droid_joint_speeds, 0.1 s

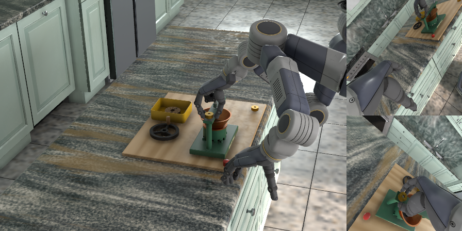R joints -3 25 -12 107 -11 -98 23, 506 -149 1041, -1 0 -100, 98 -21 -1, 27, tips 15 28 124, 24 70 126, 6 70 125, -9 40 60, -21 40 54. L joints -21 100 102 122 -66 -101 -135, 368 290 1084, 0 0 -100, -82 57 0, 96, tips 15 12 123, 21 -105 124, 4 -106 125, -13 -107 122, -28 -104 102. Torso joints 696. Base. Camera 384 1392 1865, 14 -87 -47, -99 -14 -3

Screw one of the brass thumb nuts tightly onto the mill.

[0.57, 0.10, 0.20, -0.18, 1.66, 0.11, -2.17, 0.73, 0.000, 0.000, 0.000, 0.000, 0.000, 0.000, 0.000, 0.000, 0.000, 0.000, 0.000, 0.000, 0.000, 0.000, 0.000, -0.01, 0.00, 0.00, 0.01, 0.00, 0.00, 0.00, 0.00, 0.000, 0.000, 0.000, 0.000, 0.000, 0.000, 0.000, 0.000, 0.000, 0.000, 0.000, 0.000, 0.000, 0.000, 0.000, 0.000, 0.000, 0.000, 0.00]
